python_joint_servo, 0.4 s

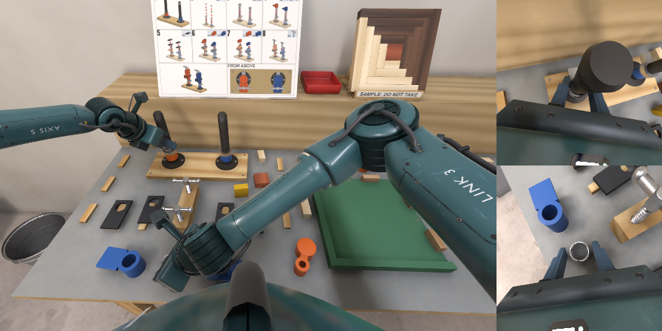R joints 88 -4 -118 110 -141 46 71, 296 175 20, 21 56 -80, 93 -36 0, 48. L joints 95 50 -111 85 -93 36 12, 624 252 95, 54 -27 -80, -45 -89 0, 35. Torso joints 362. Base. Head 0 44. Camera 111 0 494, 72 0 -69, 0 -100 0
right.servo_j([1.533, -0.063, -2.051, 1.926, -2.459, 0.796, 1.237])
right.gripper.move(0.048)
left.servo_j([1.653, 0.870, -1.939, 1.490, -1.618, 0.633, 0.208])
left.gripper.move(0.035)
torso.move(0.362)
base.move(0.000, 0.000, 0.000)
head.move(-0.001, 0.767)

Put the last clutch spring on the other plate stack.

right.servo_j([1.534, -0.061, -2.050, 1.923, -2.450, 0.789, 1.233])
right.gripper.move(0.027)
left.gripper.move(0.053)
